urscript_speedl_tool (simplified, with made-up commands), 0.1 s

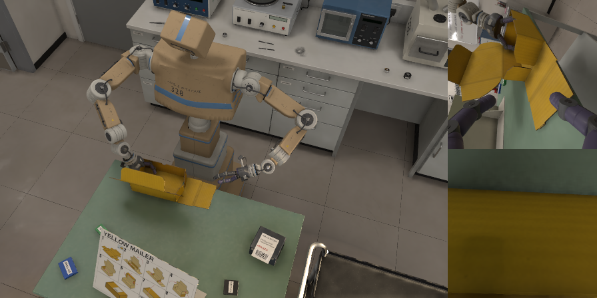R -337 1627 1061, 46 88 -12, 27 0 96, 76, tips 0 -46 146, 0 46 146. L -10 1566 1023, -95 27 -13, 21 92 32, 65, tips 0 41 146, 0 -40 146. Base. Camera 2506, 1 79 61, 100 -1 0

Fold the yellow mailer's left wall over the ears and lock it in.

right: speedl(in_tool([0.000, 0.000, 0.000, 0.00, 0.00, 0.00]), a=5)
right: rq_move(96)
right: set_thumb([0.000, 0.000, 0.000])
right: set_index([0.000, 0.000, 0.000])
left: speedl(in_tool([0.009, 0.214, -0.027, -0.05, 0.02, 0.29]), a=5)
left: rq_move(123)
left: set_thumb([0.000, 0.000, 0.000])
left: set_index([0.000, 0.000, 0.000])
set_base([0.000, 0.000, 0.00])
